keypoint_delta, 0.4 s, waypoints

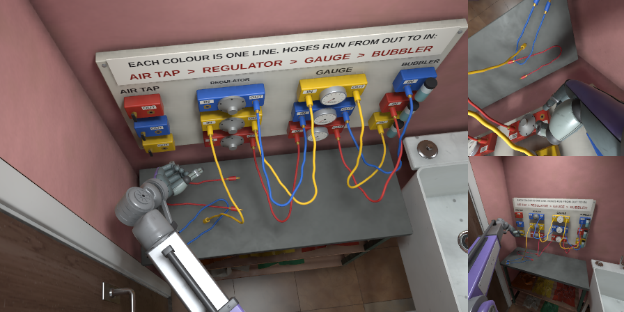R -100 1000 386, 78 21 59, -43 86 26, 9, tips 15 28 122, 15 68 123, 6 36 87, -9 32 78, -18 32 70. Base. Camera 1277, 0 92 40, 100 0 0

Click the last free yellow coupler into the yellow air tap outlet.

R504535512519548441507541462t500500500i500499500m500500499r500500500l501501500 B500500500
